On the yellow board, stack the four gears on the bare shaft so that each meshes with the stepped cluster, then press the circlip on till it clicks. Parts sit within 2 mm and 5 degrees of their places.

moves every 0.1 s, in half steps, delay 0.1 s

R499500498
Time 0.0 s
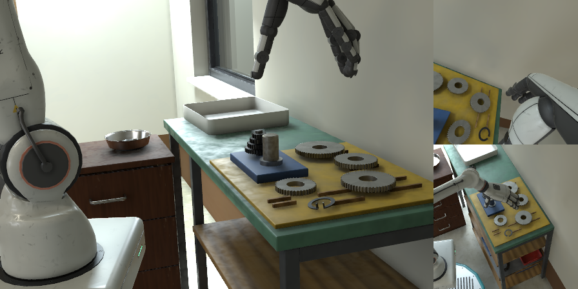C515 R540536508500600501600500497136t521485675i530648677m506649678r482650673l460647646e417472453

hold
Ri501500500m501500500r500485502l500497502
R499498498i503500500m502500500r501441491l502469509
Ri503500500m503500500r502417458l509424494
Rr503432425l510415454
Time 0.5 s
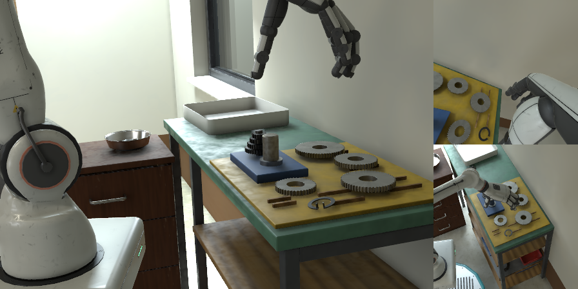C515 R540536508500600501600500497136t521485675i532648677m507649678r483605669l462624654e417472453

Rr502470436l506448436
Rl501487452
Rr501500492l500501483
Ri501498501r501501497l501502492
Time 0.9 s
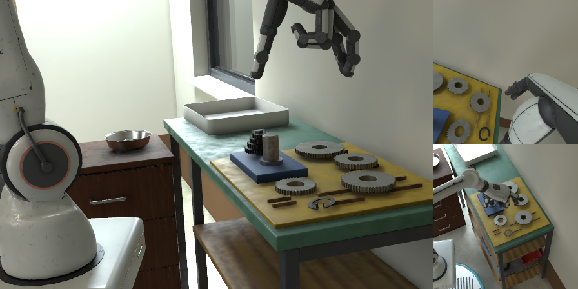C515 R540536508500600501600500497136t521484675i533648677m509649678r485556596l469554590e417472453

R498510501t500506501i501491501m500494500l501501495
R495528504t500511502i500486501m500488500r500500499
R493552509503500501500t500512501i500489500m500488500
R491570515504500500500t500512500i500490500m500488500
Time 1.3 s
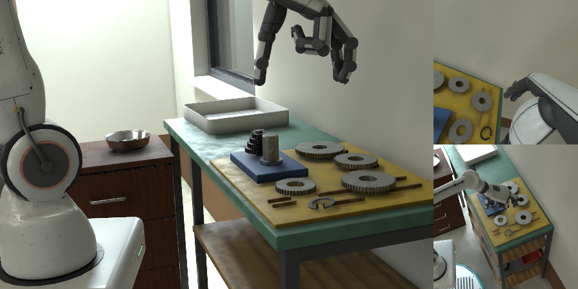C515 R539540509500600501600500497124t521493677i533636678m509640678r486557594l470555585e417472453

R488584518t500510500i500490500m500488500
R487590521504500498500t500510500i500496500m500490500
R489592520504498500500t500504500i500497500m500495500
R488592518504498500500t500503500i500498500m500498500
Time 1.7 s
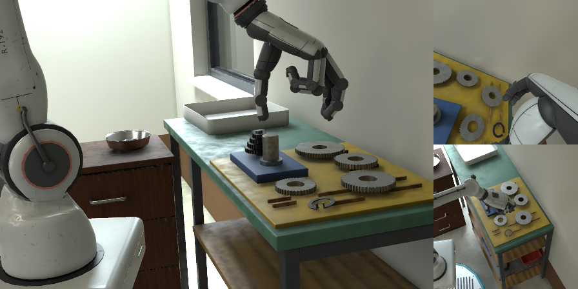C515 R537559513500600503600500497099t522506677i534627678m509626678r486557594l470555585e419471454

R488590518504500500500t500503500m500498500r500500499l500500499
R488586518506500498500t500514500i500493500m500492499r500501496l500501497
R491570515504500498500t500503500i500499500m500498500r499500500l501500500
R491552510t500497500i500502500m500502501r500500502l501500501
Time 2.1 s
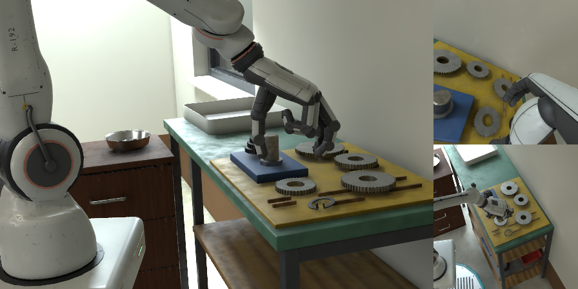C515 R535578518500600506600500498085t522515677i533621678m509621677r486557591l469556583e425471457

R494530507502500499500m500504501
R496512502m500502500
R499500498502500499500
hold
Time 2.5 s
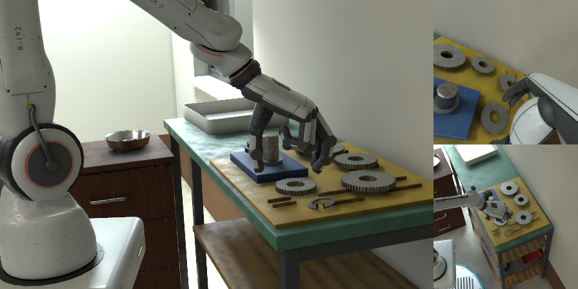C515 R534584519500600506600500497094t521509677i534625678m509624678r486557594l470556585e428470459

hold
R507508501497500499500
R518524505495500498500
R519534509495500498500
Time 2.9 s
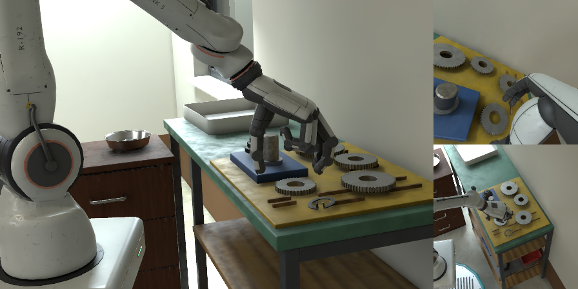C515 R535586520500600505600500497094t521509677i534625678m509625678r486557594l470556585e429470460

R514536507495500498500
R508530503
R503528501
R499518498
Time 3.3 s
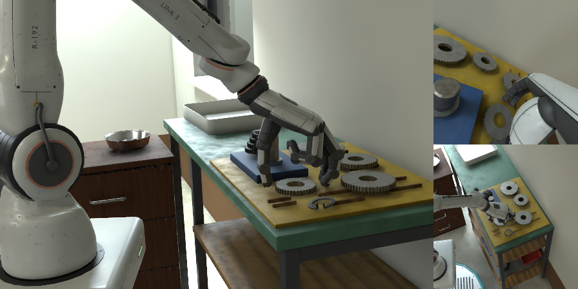C515 R539593521501600502600499497094t521509677i534625678m509625678r486557594l470556585e436471465

R499508498
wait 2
Rt500503500i500498500m501497501
Rt500508500i500492500m501491501
Rt500511500i500489500m500488500
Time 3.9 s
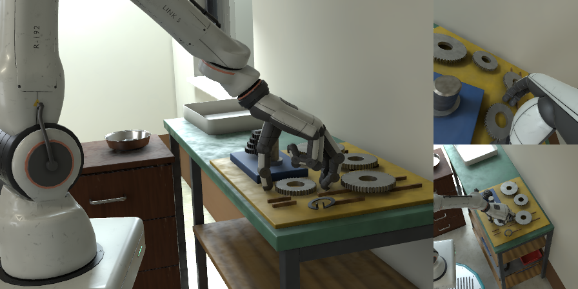C515 R539594521501600502600499497095t521508677i534625678m508624678r486557594l470556585e437471466

Rt500511500i500489500m500488500
Rt500511500i500489500m500488500
Rt500511500i500500499m500495500
Rt500499500m500494500
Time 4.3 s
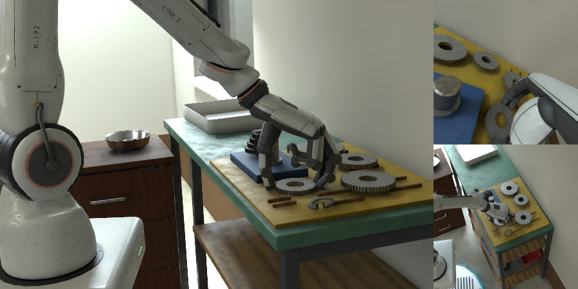C515 R539594521502600502600499497078t521514677i534612678m509614678r486557594l470556585e437471466

R497506497i500502500
hold
Rm500494499
hold
Rt501507500i500497500m500496499r500500499
